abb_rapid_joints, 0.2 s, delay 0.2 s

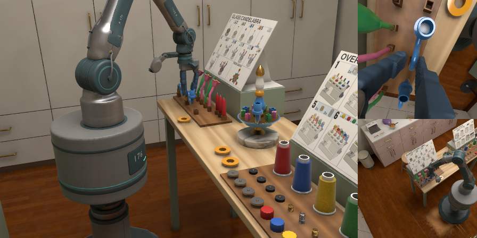R joints -66 24 120 0 37 -60, 217 413 843, 0 -1 -100, -81 -58 1, 23. Torso joints 90. Base. Camera 738 -1107 1330, -32 88 -36, 94 33 -5
MoveAbsJ [-65.8,23.9,119.9,-0.2,36.7,-59.6], vmax, fine, tool0;
g_MoveTo 23.0;
Set_torso [90.3];
Set_base [0.0,0.0,0.0];

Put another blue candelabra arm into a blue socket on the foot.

MoveAbsJ [-65.7,25.3,120.0,-0.1,35.2,-59.7], vmax, fine, tool0;
g_MoveTo 6.0;
